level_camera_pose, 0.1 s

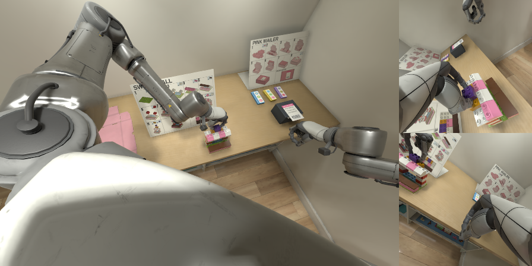R 424 557 269, 0 100 0, -25 0 97, 0, tips 19 46 122, 19 59 123, 7 47 73, -11 45 66. L 88 591 360, 1 100 0, -93 1 -36, 14, tips 15 -30 133, 18 -71 135, 7 -49 67, -11 -47 60. Base. Head 24 61. Camera 720, 0 88 48, 100 0 0
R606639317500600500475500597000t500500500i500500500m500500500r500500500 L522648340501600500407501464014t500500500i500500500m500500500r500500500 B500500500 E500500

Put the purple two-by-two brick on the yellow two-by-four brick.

Rt500503499i501499500r500500501 L522648340501600500407501464000t503473491i503527490
